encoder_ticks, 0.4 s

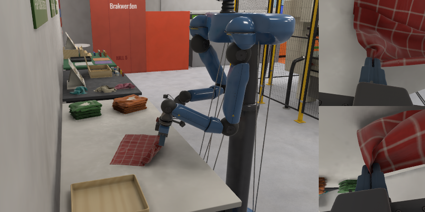R joints -16 -42 135 -33 -66 -126, 305 -266 120, 56 -35 -75, 53 85 -1, 6. L joints -17 -3 118 12 -107 -2, 406 68 124, 9 -23 -97, -41 -89 17, 2. Torso joints 736. Base. Camera 830 1440 800, -27 -91 -31, -96 29 0
1865,1568,3587,1673,1295,615,6,1851,2017,3396,2181,835,2020,2,736,0,0,2048

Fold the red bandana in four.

1969,1630,3563,1719,1324,500,7,1842,2081,3328,2176,831,2027,0,736,0,0,2048
